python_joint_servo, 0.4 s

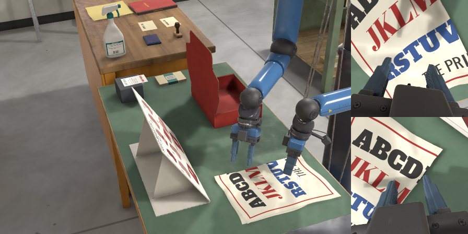R joints -13 3 85 3 -64 -5, 528 -100 68, 39 14 -91, 31 -95 -1, 48. L joints -25 0 90 -1 -78 -46, 447 47 65, 20 -7 -98, -93 -33 -17, 64. Torso joints 816. Base. Camera 1544 645 1094, -57 -60 -55, -70 72 -6
right.servo_j([-0.231, 0.053, 1.485, 0.049, -1.117, -0.096])
right.gripper.move(0.048)
left.servo_j([-0.441, 0.004, 1.577, -0.021, -1.367, -0.795])
left.gripper.move(0.064)
torso.move(0.816)
base.move(0.000, 0.000, 0.000)

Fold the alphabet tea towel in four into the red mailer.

right.servo_j([-0.280, 0.085, 1.445, 0.119, -1.282, -0.515])
left.servo_j([-0.269, 0.241, 1.259, 0.026, -1.420, -1.473])
